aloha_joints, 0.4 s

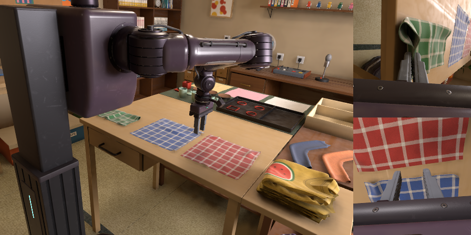R joints 93 35 -109 99 -72 -1 63, 469 -149 862, 0 0 -100, -100 0 0, 36. L joints 19 78 -48 69 -51 50 87, 417 447 812, 29 -73 -62, 0 -65 76, 3. Torso joints 728. Base. Camera -388 -655 1332, 74 55 -39, 61 -79 6
[0.339, 1.362, -0.836, 1.198, -0.890, 0.880, 1.526, 0.03, 1.617, 0.619, -1.905, 1.724, -1.259, -0.012, 1.095, 0.33, 0.728, 0.000, 0.000, 0.000]

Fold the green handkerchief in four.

[0.192, 1.546, -0.728, 1.541, -0.695, 0.641, 1.760, 0.00, 1.617, 0.618, -1.905, 1.724, -1.259, -0.012, 1.095, 0.33, 0.728, 0.000, 0.000, 0.000]
